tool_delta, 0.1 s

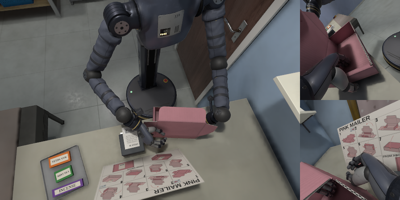R 94 776 139, 86 50 13, 15 1 -99, 11, tips 16 40 120, 21 63 123, 4 69 124, -12 68 121, -27 70 109. L 269 901 225, 3 100 -1, 99 -3 13, 71, tips 15 -4 124, 21 -90 126, 4 -89 125, -13 -91 122, -28 -92 108. Base. Camera 1739, 3 92 39, 100 -4 0

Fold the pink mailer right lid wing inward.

R501506505500500500489t501509497i500493499m500495499r500496500l500496500 L500503516495501499503t500500500i500495500m498499502r500500500l500500500 B500500500
